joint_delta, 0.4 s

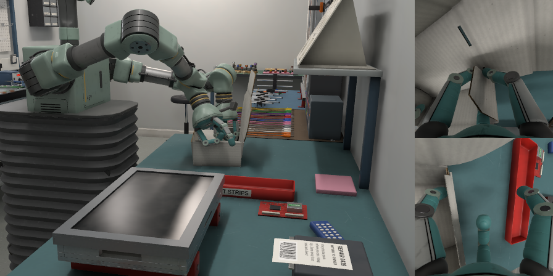R joints 114 16 -128 106 -132 91 -6, 565 -161 61, 45 -38 -81, -40 -90 19, 97, tips 0 -76 145, 65 33 146, 18 -10 95. L joints 76 26 -72 92 -143 116 127, 546 95 16, 9 -10 -99, -23 97 -12, 1, tips 0 5 144, 3 -9 145, -7 -8 146. Torso joints 266. Base. Camera 755 -1368 404, -18 95 -24, 98 19 1

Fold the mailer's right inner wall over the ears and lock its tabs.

R502501502502502501499497t500504501i500500500m500500500 L501501499503500500502499t500491495i488514491m515512490 B500500500
